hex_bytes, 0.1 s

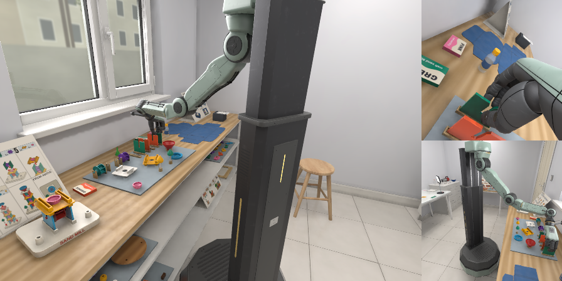R -349 512 1466, 4 99 9, 38 -10 92, 15, tips 19 39 149, 31 73 150, 8 73 150, -13 48 80. Base. Camera 595, 1 35 94, 100 -4 0

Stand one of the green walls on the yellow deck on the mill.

800800800800800800E817FF8397FA8007C68078007D57FE800800800800800800
